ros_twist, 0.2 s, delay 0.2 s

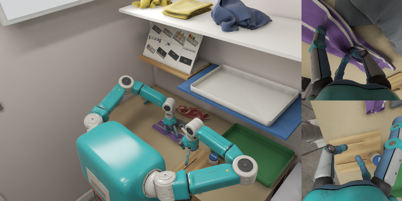R 368 -128 140, 9 26 -96, 58 -80 -17, 30, tips 0 -22 123, 96 0 108, 0 22 124, -96 0 109. L 492 128 23, 0 0 -100, 99 -17 0, 0, tips 0 3 123, 76 0 122, 0 -10 123, -76 0 122. Base. Camera -340 -722 1153, 51 62 -59, 73 -68 -8

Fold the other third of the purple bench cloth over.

right_twist: {linear: {x: 0.000, y: 0.000, z: 0.000}, angular: {x: 0.00, y: 0.00, z: 0.00}}
right_gripper: {position: 0.030}
right_thumb: {thumb_x: 0.000, thumb_y: 0.000, thumb_z: 0.000}
right_index: {index_x: 0.000, index_y: 0.000, index_z: 0.000}
right_middle: {middle_x: 0.000, middle_y: 0.000, middle_z: 0.000}
right_ring: {ring_x: 0.000, ring_y: 0.000, ring_z: 0.000}
left_twist: {linear: {x: -0.010, y: 0.066, z: 0.002}, angular: {x: 0.00, y: 0.00, z: 0.00}}
left_gripper: {position: 0.000}
left_thumb: {thumb_x: 0.000, thumb_y: 0.000, thumb_z: 0.000}
left_index: {index_x: 0.000, index_y: 0.000, index_z: 0.000}
left_middle: {middle_x: 0.000, middle_y: 0.000, middle_z: 0.000}
left_ring: {ring_x: 0.000, ring_y: 0.000, ring_z: 0.000}
cmd_vel: {linear: {x: 0.000, y: 0.000}, angular: {z: 0.00}}
